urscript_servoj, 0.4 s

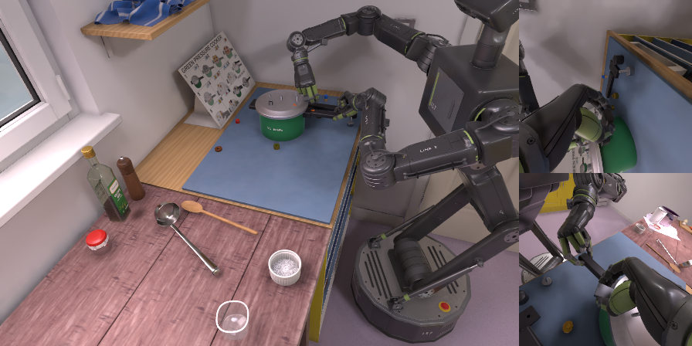R joints 109 61 -117 78 141 -85 -72, 434 -326 154, -26 1 -97, 5 100 0, 22, tips 14 26 124, 24 62 125, 6 63 125, -10 40 57, -21 41 52. L joints 69 -1 -86 106 35 -55 -17, 358 -244 116, 66 -30 -69, 41 91 0, 24, tips 15 -25 124, 24 -64 125, 6 -64 125, -10 -41 58, -21 -39 52. Torso joints 451. Base. Camera 649 896 877, 2 -74 -67, -100 4 -7
servoj([1.9031, 1.0561, -2.0352, 1.3695, 2.4534, -1.4773, -1.2505]) # right
rq_move(197) # right
set_thumb([0.014, 0.026, 0.124]) # right
set_index([0.024, 0.062, 0.125]) # right
set_middle([0.006, 0.063, 0.125]) # right
set_ring([-0.010, 0.040, 0.057]) # right
set_little([-0.021, 0.041, 0.052]) # right
servoj([1.2039, -0.0224, -1.4925, 1.8564, 0.6141, -0.9550, -0.3006]) # left
rq_move(191) # left
set_thumb([0.015, -0.025, 0.124]) # left
set_index([0.024, -0.064, 0.125]) # left
set_middle([0.006, -0.064, 0.125]) # left
set_ring([-0.010, -0.041, 0.058]) # left
set_little([-0.021, -0.039, 0.052]) # left
set_torso([0.451])
set_base([0.000, 0.000, 0.0000])

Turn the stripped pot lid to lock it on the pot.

servoj([1.9294, 1.1071, -2.0328, 1.5240, 2.4139, -1.2568, -0.9740]) # right
rq_move(236) # right
set_thumb([0.019, 0.058, 0.111]) # right
set_index([0.021, 0.047, 0.120]) # right
set_middle([0.006, 0.049, 0.119]) # right
set_ring([-0.010, 0.042, 0.056]) # right
set_little([-0.021, 0.041, 0.051]) # right
servoj([1.2037, -0.0198, -1.4918, 1.8572, 0.6145, -0.9523, -0.3015]) # left
rq_move(230) # left
set_thumb([0.018, -0.057, 0.112]) # left
set_index([0.022, -0.049, 0.120]) # left
set_middle([0.005, -0.047, 0.117]) # left
set_ring([-0.010, -0.043, 0.056]) # left
set_little([-0.021, -0.041, 0.051]) # left
set_base([0.000, 0.000, 0.0001])
